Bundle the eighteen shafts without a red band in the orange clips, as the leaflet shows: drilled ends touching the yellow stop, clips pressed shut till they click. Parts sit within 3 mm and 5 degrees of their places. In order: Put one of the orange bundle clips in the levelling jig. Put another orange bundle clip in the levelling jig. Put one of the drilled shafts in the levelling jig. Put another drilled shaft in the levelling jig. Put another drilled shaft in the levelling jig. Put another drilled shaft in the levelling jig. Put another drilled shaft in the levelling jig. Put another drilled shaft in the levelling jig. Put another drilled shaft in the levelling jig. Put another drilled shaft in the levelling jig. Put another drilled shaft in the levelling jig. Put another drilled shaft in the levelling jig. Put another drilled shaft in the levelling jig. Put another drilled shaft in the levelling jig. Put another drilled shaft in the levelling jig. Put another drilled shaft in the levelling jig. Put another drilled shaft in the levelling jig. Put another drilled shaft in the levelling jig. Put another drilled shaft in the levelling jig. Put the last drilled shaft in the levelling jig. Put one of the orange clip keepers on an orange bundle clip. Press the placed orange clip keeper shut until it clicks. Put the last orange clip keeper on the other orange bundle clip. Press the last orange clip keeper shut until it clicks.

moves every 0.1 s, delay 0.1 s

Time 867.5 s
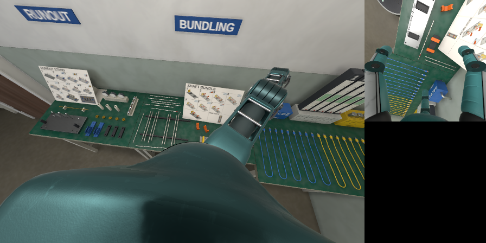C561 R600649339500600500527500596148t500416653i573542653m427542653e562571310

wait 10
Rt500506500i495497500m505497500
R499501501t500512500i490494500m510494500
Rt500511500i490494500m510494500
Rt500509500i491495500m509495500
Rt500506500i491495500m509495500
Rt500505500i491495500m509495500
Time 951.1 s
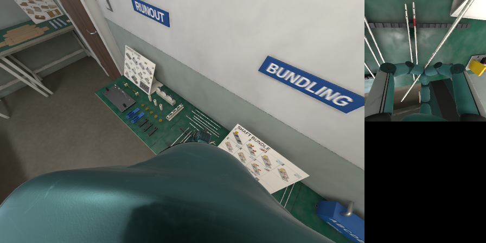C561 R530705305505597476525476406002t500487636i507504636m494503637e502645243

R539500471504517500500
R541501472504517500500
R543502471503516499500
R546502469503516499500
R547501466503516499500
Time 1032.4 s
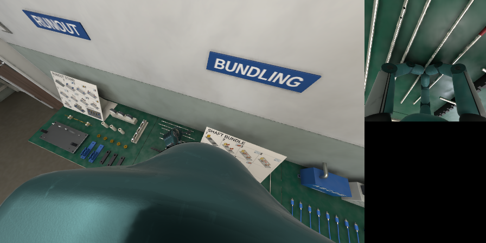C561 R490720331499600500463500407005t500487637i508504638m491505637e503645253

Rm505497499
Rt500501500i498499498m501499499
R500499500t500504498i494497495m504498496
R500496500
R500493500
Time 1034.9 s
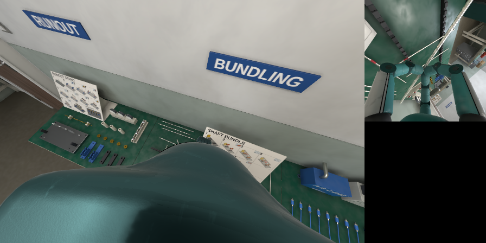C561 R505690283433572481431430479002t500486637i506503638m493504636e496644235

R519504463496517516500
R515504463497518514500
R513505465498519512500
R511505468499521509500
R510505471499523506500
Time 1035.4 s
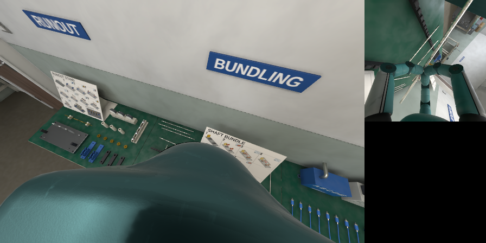C561 R513692265414551509449414503002t500487637i506503637m493504636e489644244

R512504477499526502500
R516503483498528498500
R523502487495529494500
R531500489492531490500
R541499488489533488500
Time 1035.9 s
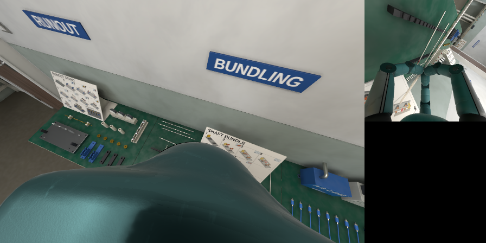C561 R524693257434557549454418534002t500487637i506503637m493504636e490644251

R549498486486534487500
R555497479481534487500
R559497472478535488500
R560497465474536490500
R559498458472536492500
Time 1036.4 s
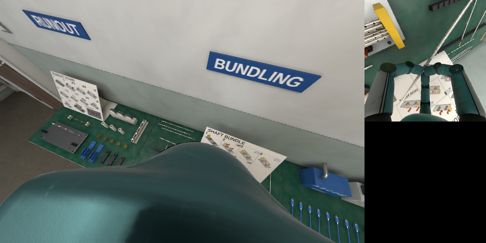C561 R555692244485586549478449583002t500487637i506503637m493504636e497645250

R555500452470535496500
R549501450470534500500
R540504454474529503500
R529507462480522504500
R517511475487514503500
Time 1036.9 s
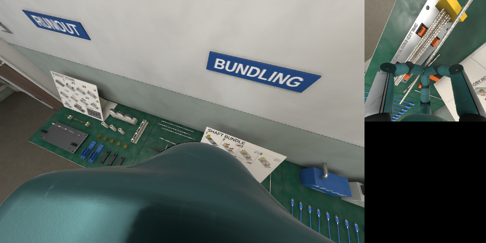C561 R579694218502600506530494595002t500487637i506503637m493504636e519644245

R507515488493507502500
R501517496
R499516499
R499513500
R500509500
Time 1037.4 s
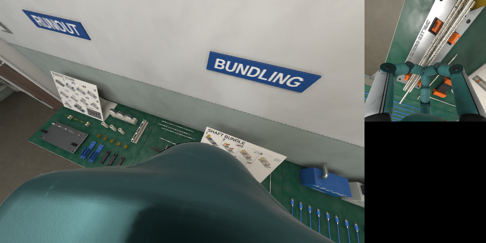C561 R581703215500600500536500593002t500487637i506503637m493504636e522643244

R500504500
hold
hold
hold
R502500504
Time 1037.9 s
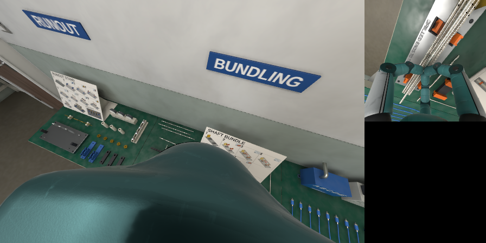C561 R581704215500600500536500593002t500487637i506503637m493504636e522643244

R503500508
R503500508
R501500505
R500503503
R498506502
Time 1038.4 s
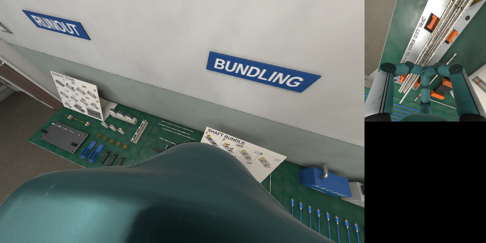C561 R582704218500600500536500593002t500487637i506503637m493504636e523643245

R498508501
R498508501
R498507501
R497505501
R497503501
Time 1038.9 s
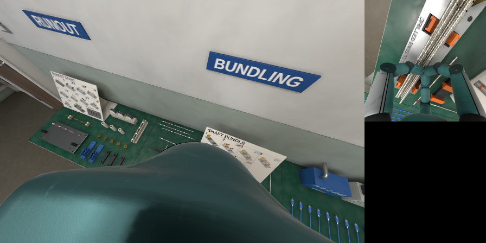C561 R580708218500600500536500593002t500487637i506503637m493504636e522643245

R497502501
R497501501
R496500501
R497500501
hold
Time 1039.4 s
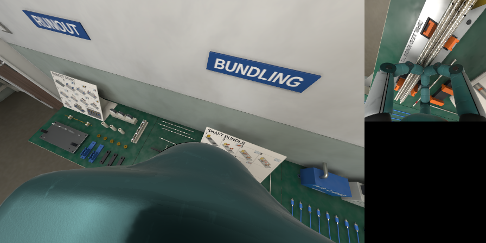C561 R579709219500600500536500593002t500487637i505503637m493504637e520643245

hold
Rt500506498i492495494m507496495
R499499500t500493508i507504506m493504507
R499496501t500475515i525514513m478513512
R499492501t500468514i531518512m470517513
R500488504502498500500t500467510i534520511m470517511
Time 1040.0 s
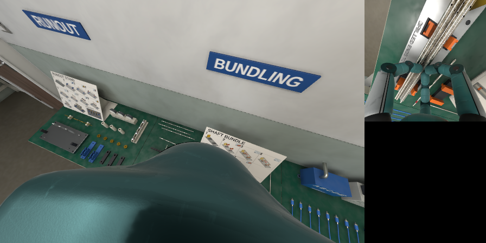C561 R579707219500600500536500593025t500479645i517510646m482510645e520643245

R501485508504496499500t500473505i519511504m483510505
R503480517507490498500t500492501i508504502
R502477528510484498500t500502500
R498480540515479497500i499499500
R492484549519476498500
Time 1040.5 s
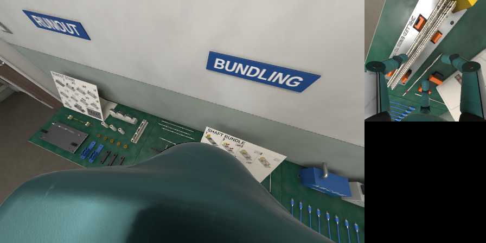C561 R580697229502599512518487598078t500451652i541524653m460523652e515644247

R482487553523474500500
R473490553525474502500
R462492551527474505500
R454493549527474508500
R447494544525474510500
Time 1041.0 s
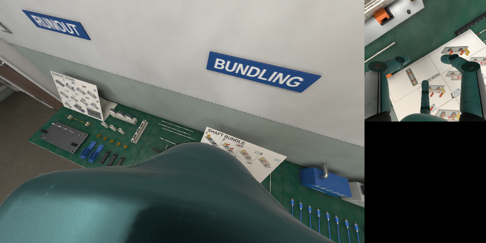C561 R565691258483585551475447581077t500453653i540523652m460523652e505645248

R443495538523474511500
R443495532519475511500
R445495526514475510500
R449495523509475508500
R453494521504476505500
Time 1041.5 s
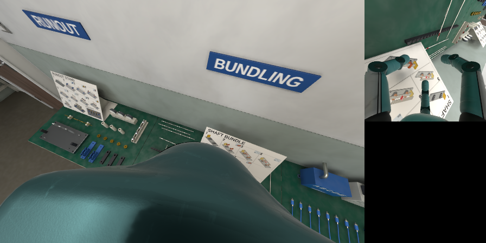C561 R535687277443559557458419541077t500453653i540523652m460523652e494644247

R458494522501478501500
R462494524499479498500
R464494526497480495500
R465495528497481492500
R466497531497483490500
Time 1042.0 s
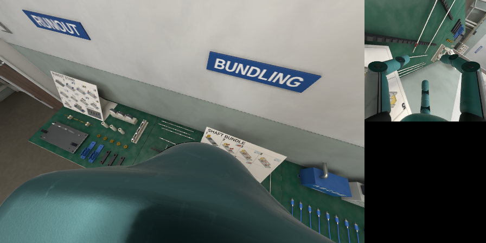C561 R513684289427562528442421522077t500453653i540523652m460523652e493644238

R467499533497484489500
R468502537498486487500
R469506541498487485500
R470509546499488482500
R472512550500489480500
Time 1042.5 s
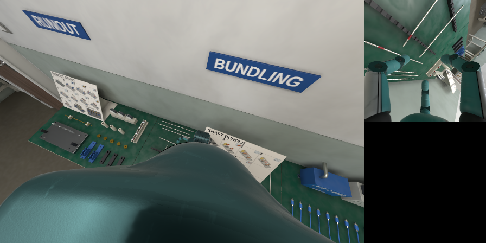C561 R496685307440580504421440506077t500453653i540523652m460523652e504645246

R475516553501490478500
R479520554501492477500
R484523553502493477500
R488526550503494478500
R492527544503495481500
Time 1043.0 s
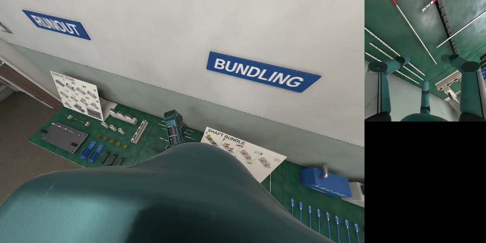C561 R486696335477597497403477491077t500453653i540523652m460523652e497640274

R495527536503496484500
R497525525503498489500
R499521515502499493500
R501515506
R501510501501500499500
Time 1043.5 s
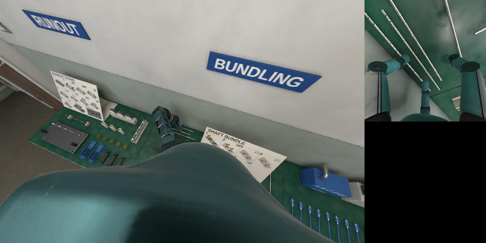C561 R484709350500600499401500485077t500453653i540523652m460523652e489633288

R501505500
hold
R500500500
hold
R500501500
R501506500
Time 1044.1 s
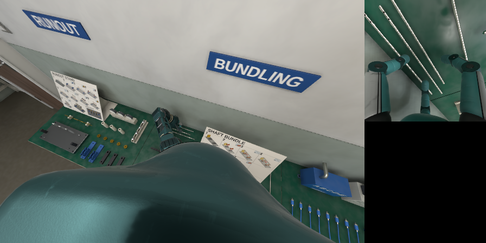C561 R484711350500600500401500485077t500453653i540523652m460523652e489633289

R501510500
R501510500
R500507500
R500504500
R500502499
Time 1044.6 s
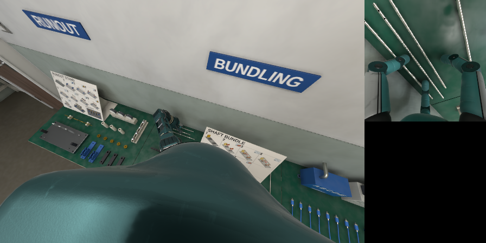C561 R485716350500600500401500485077t500453653i540523652m460523652e488631291

R500501498
R499500496
R497500493
R496500490
R497500491
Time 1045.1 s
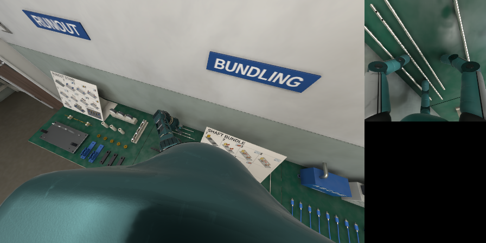C561 R484716348500600500401500485077t500453653i540523652m460523652e488633288

R498501495
R499501498
hold
hold
hold
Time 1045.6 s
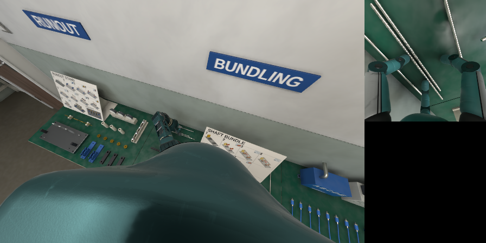C561 R483716346500600500401500485076t500453653i540523652m460523652e488634286

hold
R500500500t500501500m501500500
R501499500t500502500i498499500m503498500
R501497501t500507499i492495499m509495499
R500492501t500512498i485491497m515492497
R500488501t500500499i501500500m499500500
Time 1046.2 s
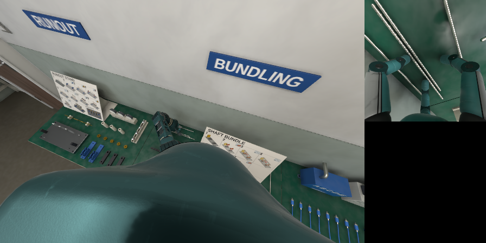C561 R483715346500600500401500485067t500458652i536521652m465520652e489634286

R500486500t500496501
R500484500500499500500
R501477497500496500500
R502469493500493500500
R503463487500487500500
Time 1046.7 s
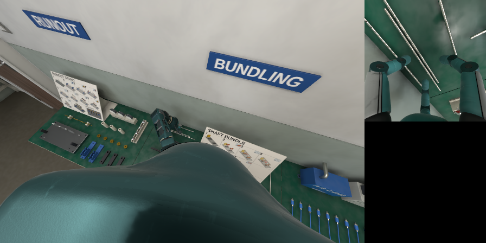C561 R483705345500600500402500481071t500456653i538522652m462522652e491637280

R504461482500481500500
R504462480500479500500
R504465482499480500500
R503474488499486500500
R502483494500493500500
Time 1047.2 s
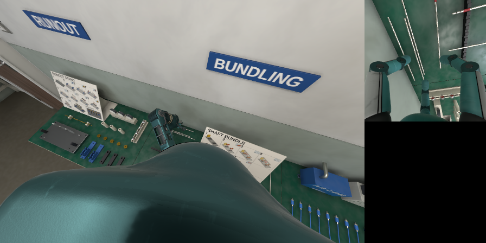C561 R485685337500600500413500450072t500456653i538522652m462522652e495642268

R500492498500497500500
hold
R500500500
hold
hold
R500504500e499504501
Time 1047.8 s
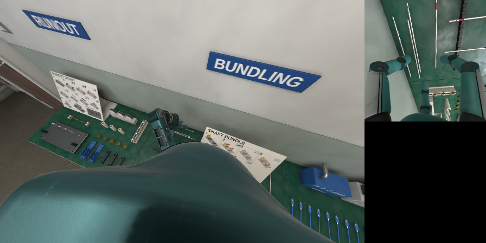C561 R485682336500600500415500447072t500456653i538522652m462522652e496642268

R500512500e499511501
R500520500e500518501
R500525500e500521500
R500526500e500521500
R500523500e500520500
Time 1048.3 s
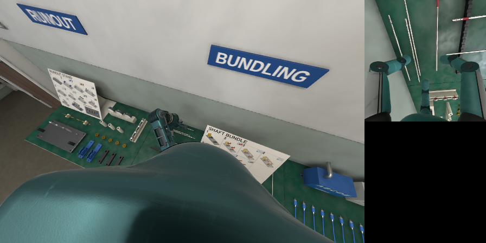C561 R485684335500600500415500447072t500456653i538522652m462522652e496643267

R500519500500500500500e500520501
R500519500e499520501
R500519501e500520501
R500518500e500520501
R500512500e499518502
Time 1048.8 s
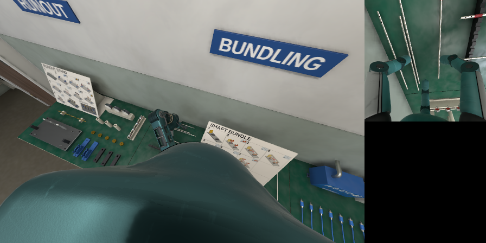C561 R485684336500600500415500447072t500456653i538522652m462522652e496643267

hold
hold
hold
hold
hold
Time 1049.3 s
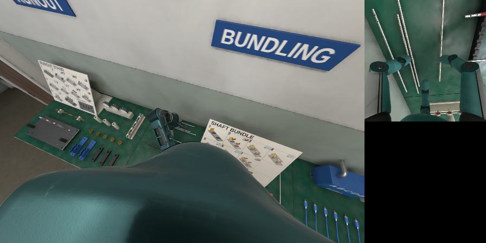C561 R485682336500600500415500447072t500456653i538522652m462522652e496642268

R501500500501501500500
R501500499502503500500
R503500499506507500500
R505500499510511499500
R506500498515515498500
R507501497517518498500
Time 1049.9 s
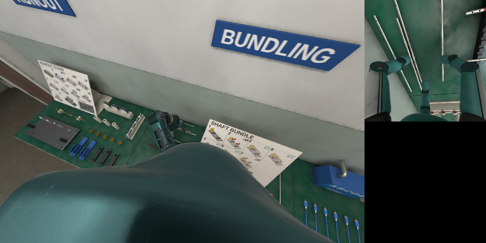C561 R487682336501599511409506458072t500456653i538522652m462522652e497643262

R506504498516518497500
R505507499514515496500
R504509500510510497500
R503509500505506498500
R501508499502503499500
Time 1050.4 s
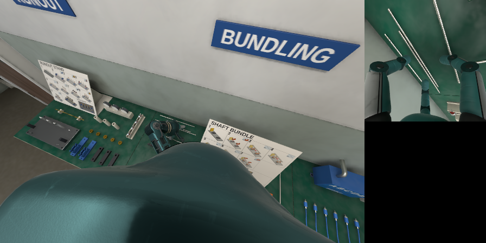C561 R490685335513593534403518487072t500456653i538522652m462522652e499644257

R500506500
R500503500
hold
hold
Ri497498502
hold
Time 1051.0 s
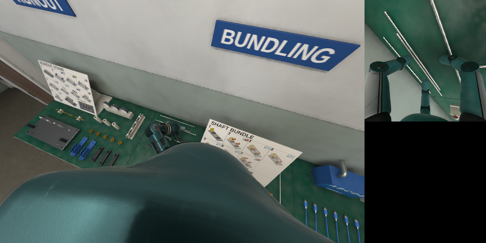C561 R490687335514593535402519488072t500456653i538522652m462522652e499644257

Ri492495498
Ri492495498
Ri492495498
Ri492495498
Ri492495497
